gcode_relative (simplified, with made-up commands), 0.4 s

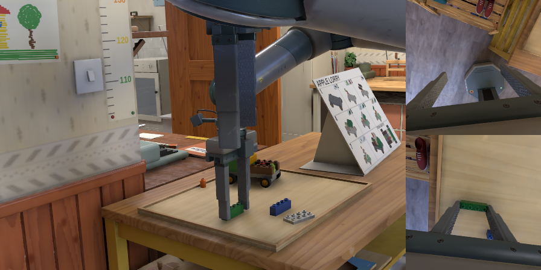R 604 -319 828, 0 0 -100, -42 -91 0, 63. L 515 88 1090, 0 0 -100, 0 -100 0, 128. Base. Camera 404 717 1212, 24 -95 -20, -97 -24 -5

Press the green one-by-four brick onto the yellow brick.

T1 G91 G1 X0.4 Y-3.2 Z40.7 A0.1 B0.2 C1.0 S49.6
